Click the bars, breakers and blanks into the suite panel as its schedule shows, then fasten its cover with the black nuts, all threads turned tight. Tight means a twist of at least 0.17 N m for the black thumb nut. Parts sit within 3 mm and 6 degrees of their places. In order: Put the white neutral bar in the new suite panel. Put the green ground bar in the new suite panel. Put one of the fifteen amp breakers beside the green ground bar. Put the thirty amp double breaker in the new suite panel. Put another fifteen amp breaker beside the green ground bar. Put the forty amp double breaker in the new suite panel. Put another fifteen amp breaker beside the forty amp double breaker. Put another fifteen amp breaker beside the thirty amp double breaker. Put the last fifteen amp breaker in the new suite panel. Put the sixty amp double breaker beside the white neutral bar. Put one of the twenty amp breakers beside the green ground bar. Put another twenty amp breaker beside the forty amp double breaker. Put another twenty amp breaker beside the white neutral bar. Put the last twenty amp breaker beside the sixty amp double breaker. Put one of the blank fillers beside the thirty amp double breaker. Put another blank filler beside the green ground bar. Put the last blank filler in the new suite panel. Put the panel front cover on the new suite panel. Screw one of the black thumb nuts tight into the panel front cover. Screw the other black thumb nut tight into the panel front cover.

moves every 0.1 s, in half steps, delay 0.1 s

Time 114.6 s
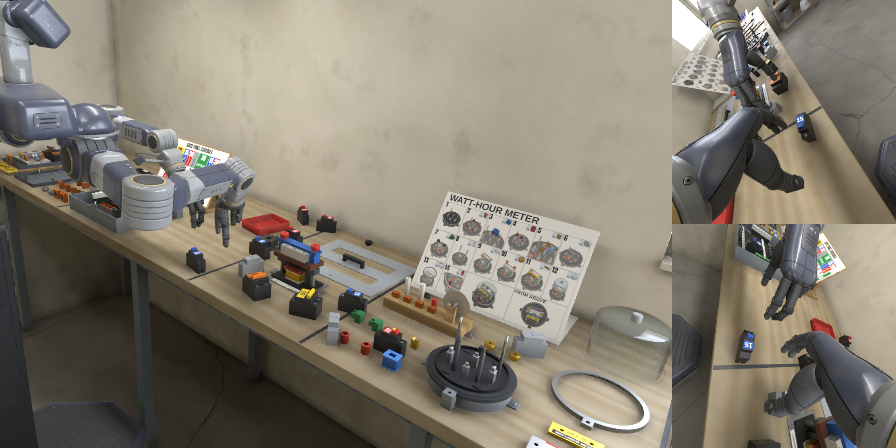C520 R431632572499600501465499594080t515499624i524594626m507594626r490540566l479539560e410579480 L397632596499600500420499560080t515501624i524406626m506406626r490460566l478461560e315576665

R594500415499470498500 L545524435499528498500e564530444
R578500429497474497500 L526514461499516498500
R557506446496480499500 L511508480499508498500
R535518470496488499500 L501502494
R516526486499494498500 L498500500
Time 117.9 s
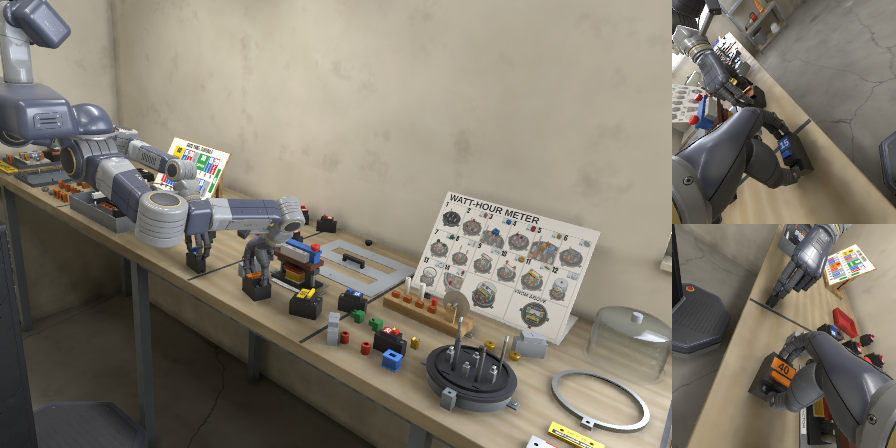C520 R455650552500600500442500581057t515511625i524583626m507582625r490540566l479539560e414589486 L406649584500600500434499575054t515488624i524417626m506420626r490460566l478461560e330590652

Rt500504500i500495500m500495500 Lt500496500i500505500m500506500
Rt500504500i500495500m500495500 Lt500496500i500505500m500506500
Rt500504500i500494500m500495500 Lt500496500i500506500m500506500
Rt500504500i500494500m500495500 Lt500501500i500506500m500501500
Rt500504500i500494500m500499500 Li500506500
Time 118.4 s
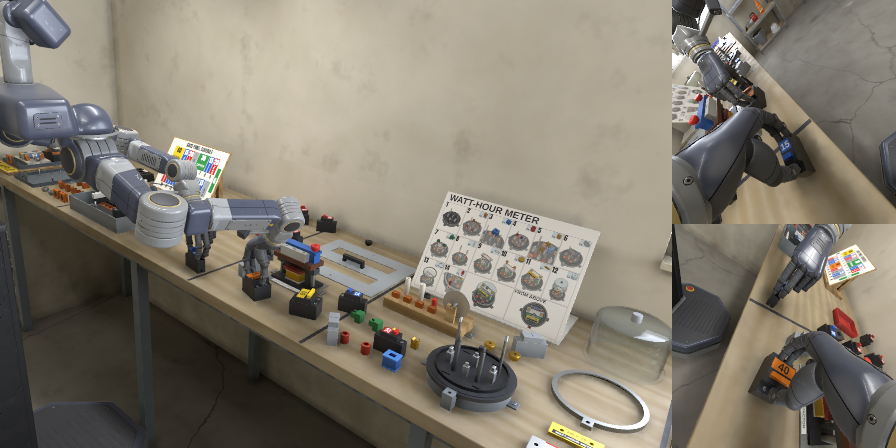C520 R455650552500600500442500581044t515517625i524576626m507575626r490540566l479539560e414589486 L407650584500600500434499575042t515484624i524425626m506427626r490460566l478461560e330590651

Rt500503499i500498499m500498499 Li500503500
Rt500511498i499495498m500495498r500501498l500501498 Lt500491499i499503499m500505498r500500499l501500499
Rt501518496i499491498m499491497r500500497l501500497 Lt501482497i499506498m500509497r500500497l501500497
Rt501521496i499490498m499490497r500500497l501501497 Lt502477496i499509498m500511497
R498494501i499489498r500500497l501501497 L496496499r500500497l501500497
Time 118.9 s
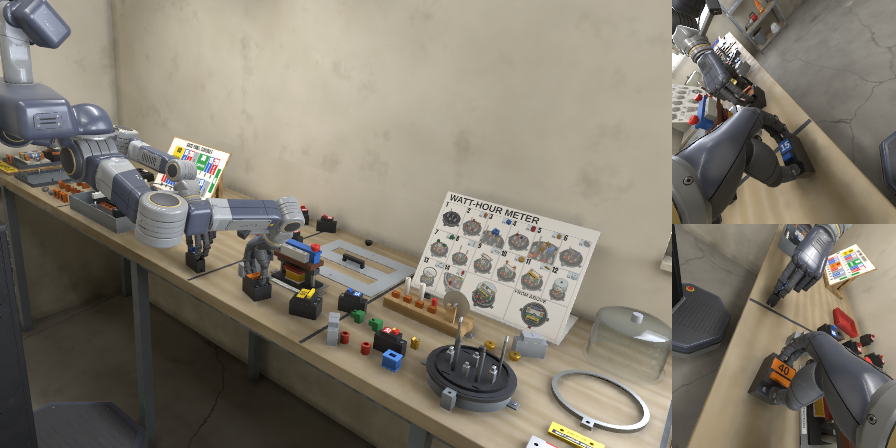C520 R455650552500600500442500581040t515519624i524573625m506573625r490540564l479539558e414589486 L407650584500600500434499575040t515483624i524428625m506429625r490460565l479461559e330590651

R498474501t502520496r500500497 L496484499i499510498r500500497l501499497e501486502
R495448503r500500497l500500498 L495466503500498498500t501479496m499511497
R482418516500506498500r500500497l500500498e497458487 L483446516500494498500r500500497l500500498
R463398534500516498500e492450482 L469432533500490500500r500500497l500500498
R434402566500528500500r500501497l500501498e490454483 L446426565500484500500
